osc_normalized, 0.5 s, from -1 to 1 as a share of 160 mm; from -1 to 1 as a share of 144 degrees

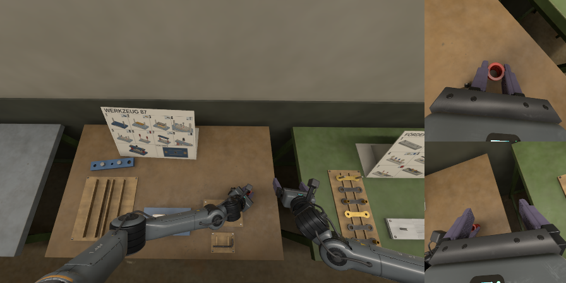R 311 -302 235, 62 -10 -78, -15 -99 0, 94. L 302 -176 50, 41 -50 -77, -77 -64 0, 30. Base. Head 0 69. Camera 216 0 951, 36 0 -93, 0 -100 0

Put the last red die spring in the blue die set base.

[0.000, 0.000, 0.000, 0.000, 0.000, 0.000, -1.00, -0.097, 0.363, 0.256, 0.004, 0.005, 0.033, 1.00, 0.000, 0.000, 0.000, 0.000, 0.000]
